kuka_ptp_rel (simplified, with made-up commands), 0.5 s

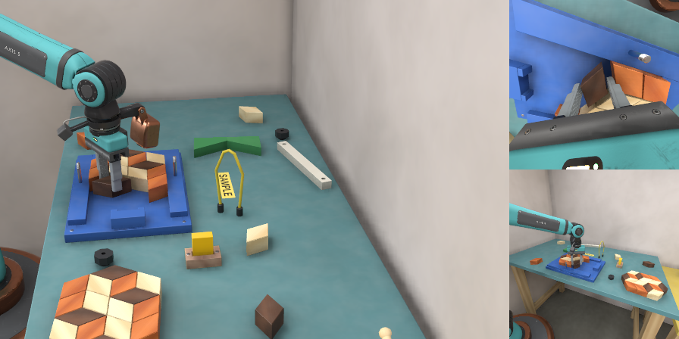R joints 48 -10 117 0 72 -62, 386 -360 51, 0 -1 -100, -25 97 -1, 47. Base. Camera 111 -1746 757, 37 82 -44, 91 -41 0

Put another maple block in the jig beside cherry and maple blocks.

PTP_REL {A1 2.53, A2 4.86, A3 -5.38, A4 5.83, A5 13.21, A6 -3.62}
